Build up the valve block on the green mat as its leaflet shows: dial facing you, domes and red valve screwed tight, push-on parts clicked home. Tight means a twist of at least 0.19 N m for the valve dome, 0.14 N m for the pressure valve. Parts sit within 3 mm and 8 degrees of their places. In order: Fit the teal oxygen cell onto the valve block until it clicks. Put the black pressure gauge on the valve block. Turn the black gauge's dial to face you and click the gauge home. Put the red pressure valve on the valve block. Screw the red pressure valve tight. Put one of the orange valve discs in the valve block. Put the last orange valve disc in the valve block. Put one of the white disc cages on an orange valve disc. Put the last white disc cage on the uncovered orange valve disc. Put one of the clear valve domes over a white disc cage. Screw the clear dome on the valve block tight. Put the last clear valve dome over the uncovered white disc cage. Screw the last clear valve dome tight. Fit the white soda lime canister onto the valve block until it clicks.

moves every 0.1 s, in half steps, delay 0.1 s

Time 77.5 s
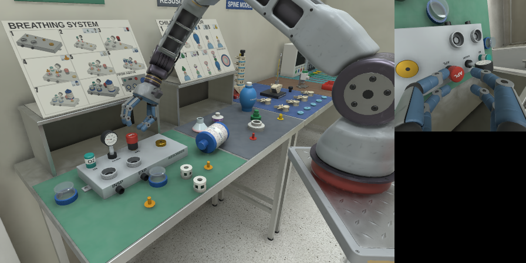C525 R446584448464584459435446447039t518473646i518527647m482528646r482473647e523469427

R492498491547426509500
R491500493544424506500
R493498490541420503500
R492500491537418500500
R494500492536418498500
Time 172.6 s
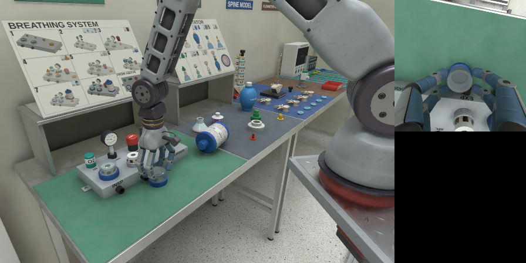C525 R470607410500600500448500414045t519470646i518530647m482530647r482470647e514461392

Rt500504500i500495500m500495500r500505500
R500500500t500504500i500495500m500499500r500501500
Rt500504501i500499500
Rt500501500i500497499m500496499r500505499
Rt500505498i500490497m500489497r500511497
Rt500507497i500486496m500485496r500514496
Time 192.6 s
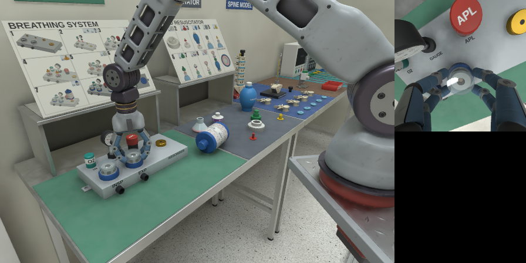C525 R449598420501600500594499535047t519469647i518532646m482531646r482471646e510468394

R502474501t500499500i500501500m500501500r500498500
R511456505503490497500t500498500i500502500m500503500r500497500
R521446512505476495500t500494500i500506500m500506500r500494500
R538446521509456492500t500491500i500509500m500510500r500490500
R554460528512438487500t500489500i500511500m500511500r500488500
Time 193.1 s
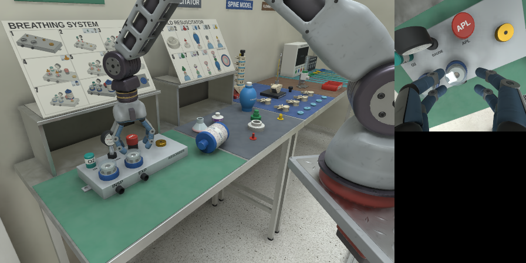C525 R453589422503600503589496546060t519462646i518538646m482537646r482463646e514462393

R567478534514422481500t500489500i500512500m500512500r500488500
R575492538515414477500t500489500i500512500m500512500r500488500
R576500540511412474500t500489500i500512500m500512500r500489500
R576500540511412470500i500507500r500492500
R578500541508412465500
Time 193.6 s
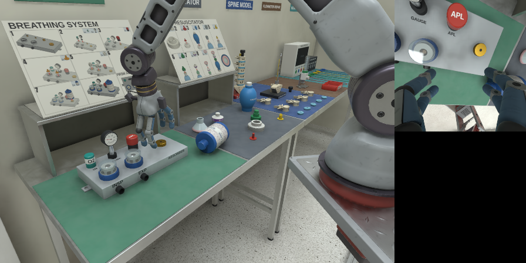C525 R471585432513597520533477592095t519445647i518556647m482555647r482445646e521455392

R578500541507414462500
R578502541503416459500
R576500540502416457500
R576506540500420454500
R575510538499424452500
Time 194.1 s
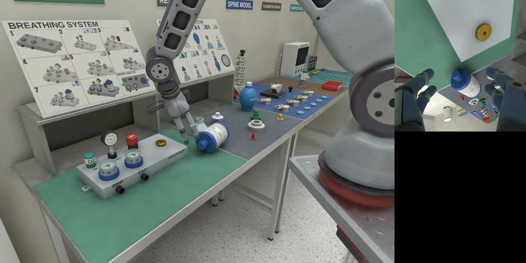C525 R494585444525589539444480580098t519443646i518557647m482557646r482443646e526451394

R565520535499438458500
R551526531499452466500
R535526522498472477500
R517520513499486487500
R509512507
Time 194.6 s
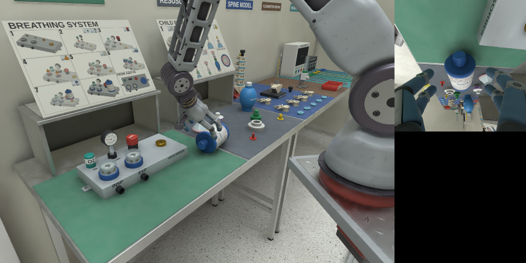C525 R506590451530582548416500554098t519443646i518557647m482557646r482443646e525454398

hold
hold
R498500499500500500500
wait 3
R501506504
R504512509
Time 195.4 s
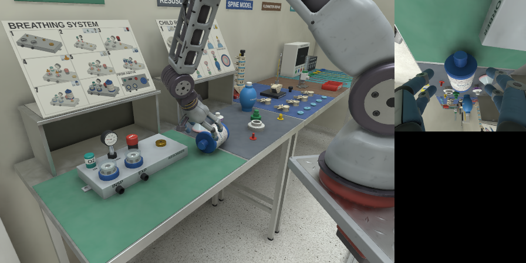C525 R506591452531582549415500553098t519443646i518557647m482557646r482443646e524455399

R508524515499498502500
R509532519
R512538522
R512538524t500505500i500498500m500498500r500502500
R514538523t500508500i500495500m500495500r500506500
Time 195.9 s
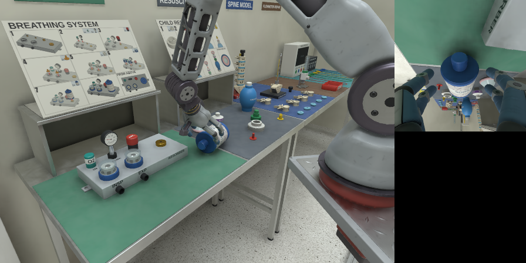C525 R509598457530582549415500552098t519443646i518557647m482557646r482443646e522461405

R513536520i500495500m500495500
R510526517t500502500i500495500m500494500r500506500
R505518512i500495500m500494500r500506500
Rt499500500i500495500m500495500r500506500
Rt500502500i500499500m500494500r500506500
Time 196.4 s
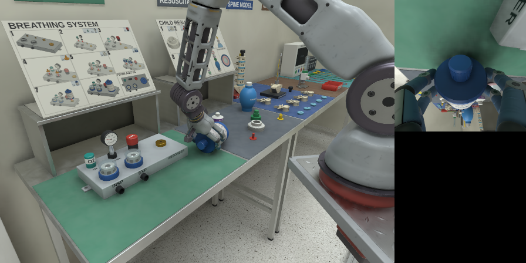C525 R511605461530582549415500552086t519449647i518551646m482551646r482450646e521465410

Rt500503500m500500501r500506500
Rt500504500r500501500
Rt500504500
Rt500503500m500501500
Rt500503500
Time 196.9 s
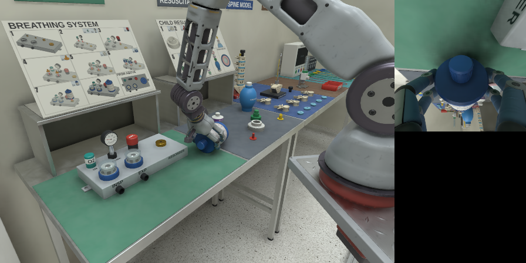C525 R511605461529582549415500552082t518453647i518551646m482551647r482453646e521465410

Rt500499500i500498500m500499500r500502500
Rt500514499i500475498m500476498r500525497
Rt500531494i500452490m500453490r500546488
Rt500541488i500440479m500440480r500559477
Rt500541488i500441480
Rm500442480r500557477
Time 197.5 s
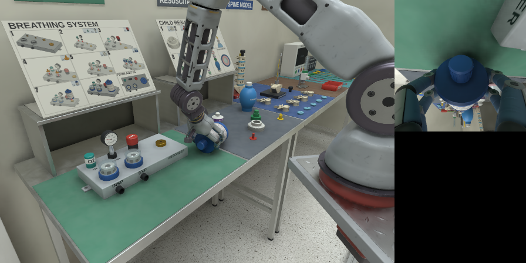C525 R511605461530582549415500552075t518456646i518547646m482548646r482457646e520465410

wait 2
R500490500499496498500
R496478499497490495500
R488464499494476490500
R480454498491458481500
R470452496490438470500
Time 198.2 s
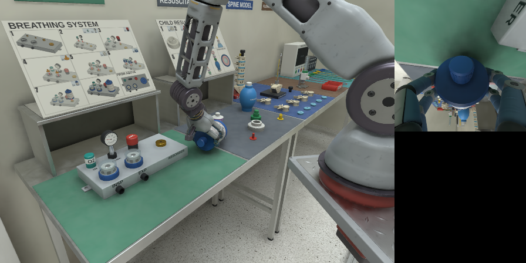C525 R510602461529582550411504544075t518457646i518548646m482548647r482457646e522463408

R462456493488424463500
R460460493489418457500
R462462493490416454500
R460462493493416452500
R460462493493416450500
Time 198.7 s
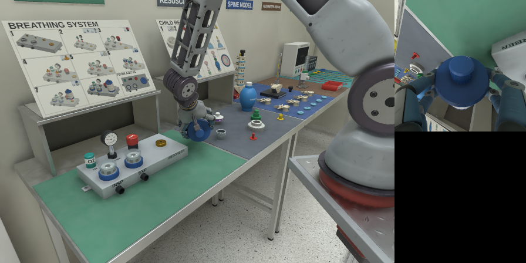C525 R501591460520580557410538479075t518457646i518548646m482548647r482457646e524456401

R459464492496416449500
R460464495498418448500
R460466495501420446500
R460468493503420445500
R460472493505422445500
